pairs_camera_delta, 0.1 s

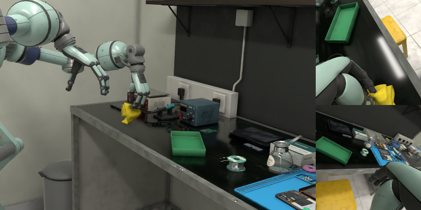R -215 -49 1166, -4 97 23, 98 8 -18, 96, tips 15 -12 123, 21 106 124, 4 106 125, -13 107 122. L -104 -2 1593, -34 78 52, -59 -61 53, 2, tips 14 -39 125, 24 -55 125, 7 -57 125, -10 -43 55. Camera 460, 4 -97 -23

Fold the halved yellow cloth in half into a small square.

R: position x=+0 y=+0 z=+0 | L: position x=+4 y=+20 z=-2 rotation rx=+0.9 ry=-0.1 rz=+0.9 grip=-2 thumb thumb_x=+2 thumb_y=-17 thumb_z=-6 index index_x=-2 index_y=+8 index_z=-3 middle middle_x=-1 middle_y=+6 middle_z=-3 ring ring_x=+0 ring_y=+0 ring_z=+0
